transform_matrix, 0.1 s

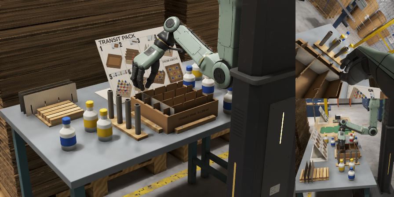R 413 142 134, 18 6 -98, -4 100 6, 12, tips 19 40 149, 31 72 150, 8 72 150, -13 49 77. Base. Camera -997 991 780, 78 -48 -39, -53 -85 -2
matrix: -0.983 -0.044 0.180 0.413 -0.034 0.997 0.062 0.142 -0.182 0.055 -0.982 0.134; gripper: 0.012; thumb: 0.019 0.040 0.149; index: 0.031 0.072 0.150; middle: 0.008 0.072 0.150; ring: -0.013 0.049 0.077
base: 0.000 0.000 0.000

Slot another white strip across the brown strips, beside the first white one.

matrix: -0.977 0.106 0.183 0.427 0.113 0.993 0.028 0.152 -0.179 0.048 -0.983 0.183; gripper: 0.013; middle: 0.008 0.073 0.150; ring: -0.013 0.049 0.078
